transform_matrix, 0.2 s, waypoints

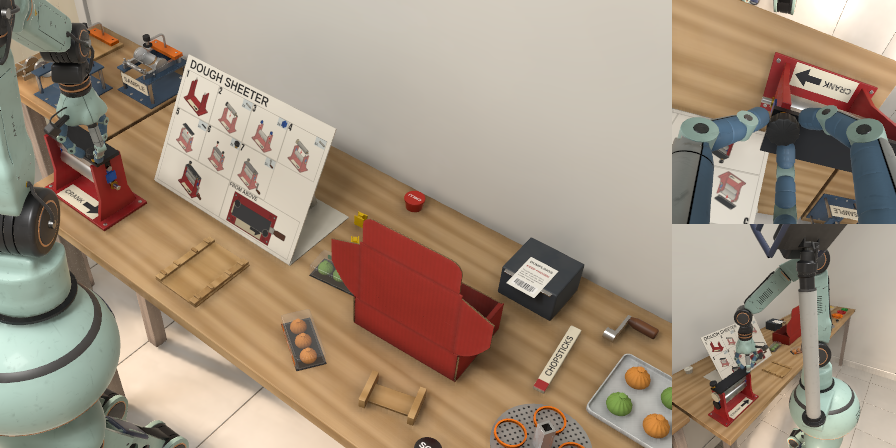R 254 132 1034, 0 0 -100, 31 95 0, 30, tips 0 -23 147, 20 12 146, -18 13 146. Base. Camera -561 -1027 2076, 60 41 -69, 56 -83 0
matrix: -0.951 0.309 0.001 0.254 0.309 0.951 0.000 0.132 0.000 0.000 -1.000 1.034; gripper: 0.030; thumb: 0.000 -0.023 0.147; index: 0.020 0.012 0.146; middle: -0.018 0.013 0.146
base: 0.000 0.000 0.000

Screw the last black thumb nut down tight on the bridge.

matrix: -0.986 -0.165 0.000 0.254 -0.165 0.986 0.000 0.132 0.000 0.000 -1.000 1.034; gripper: 0.032; thumb: 0.000 -0.024 0.147; middle: -0.020 0.013 0.146
